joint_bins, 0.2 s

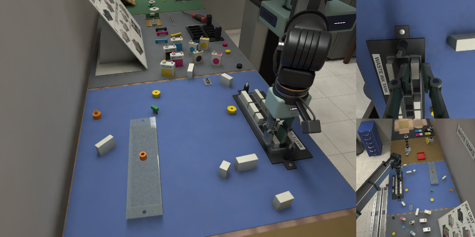R joints 33 93 170 174 0 -93 -33, 721 -442 43, 0 0 -100, 0 -100 0, 22. Torso joints 567. Base. Camera 1093 -733 480, -74 11 -66, 17 98 -2

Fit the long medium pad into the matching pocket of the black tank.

133 133 132 132 128 123 133 81 128 128 128 128
